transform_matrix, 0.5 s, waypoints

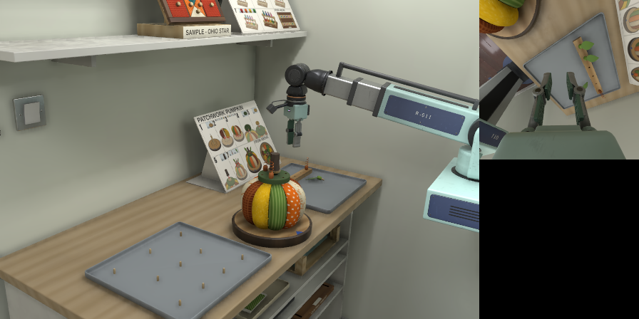R 624 88 220, 0 0 -100, 87 -49 0, 27. Base. Camera -81 1462 661, 53 -79 -32, -82 -56 2
matrix: 0.490 0.872 0.004 0.624 0.872 -0.490 0.001 0.088 0.002 0.003 -1.000 0.220; gripper: 0.027
base: 0.000 0.000 0.000

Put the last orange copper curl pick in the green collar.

matrix: 0.920 0.391 -0.004 0.678 0.391 -0.920 0.003 -0.112 -0.003 -0.004 -1.000 0.154
